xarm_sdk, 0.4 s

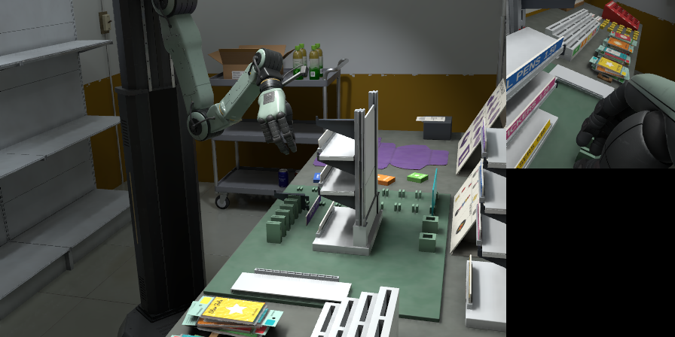R 583 50 238, 25 19 -95, 61 -80 0, 14, tips 20 39 149, 31 72 150, 9 73 150, -13 48 79. Base. Camera 1916 -996 705, -79 54 -30, 58 81 -5
arm.set_servo_cartesian([583.5, 49.7, 237.9, 179.9, -18.3, 37.3])
arm.set_gripper_position(105)
arm.move_thumb(19.7, 39.5, 148.9)
arm.move_index(31.0, 72.4, 149.8)
arm.move_middle(8.7, 73.2, 150.0)
arm.move_ring(-13.3, 48.4, 79.3)
base.move(0.0, 0.0, 0.0)

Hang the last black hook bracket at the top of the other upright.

arm.set_servo_cartesian([518.7, 69.0, 172.3, 180.2, -22.5, 36.6])
arm.move_thumb(19.6, 39.3, 149.1)
arm.move_index(31.1, 72.3, 149.8)
arm.move_middle(9.1, 73.6, 150.0)
arm.move_ring(-13.3, 48.5, 78.7)
base.move(0.1, 0.0, 0.0)
